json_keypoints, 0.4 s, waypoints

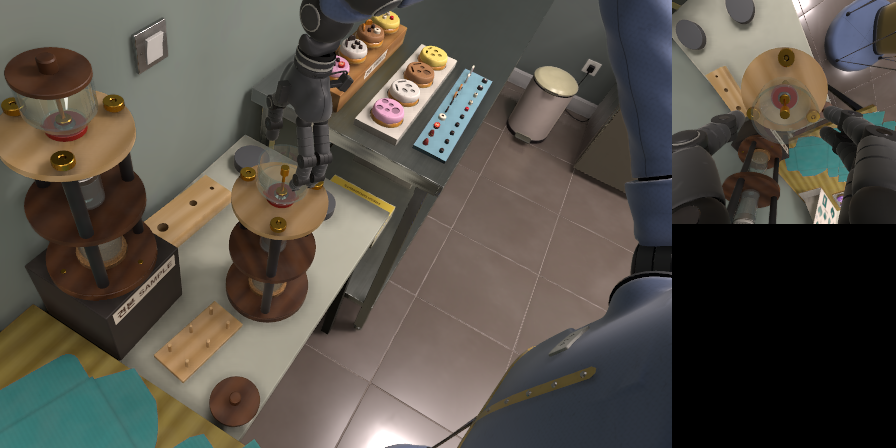R 697 1 1184, 3 11 -99, -94 35 1, 103, tips 0 -64 177, 15 62 178, -15 62 178. Camera 298 517 1816, 29 -56 -77, -75 -64 18
{"arm": {"points": [693.4, -12.2, 1303.0, 755.2, -20.9, 1183.5, 639.6, 22.0, 1184.1], "thumb": [0.0, -63.9, 176.8], "index": [15.2, 61.8, 178.4], "middle": [-15.2, 62.0, 178.1]}}

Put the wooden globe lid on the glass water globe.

{"arm": {"points": [693.7, -12.1, 1330.2, 755.7, -21.1, 1210.6, 639.6, 22.0, 1211.2], "thumb": [0.0, -64.4, 176.8], "index": [15.2, 62.2, 178.4], "middle": [-15.2, 62.4, 178.0]}}
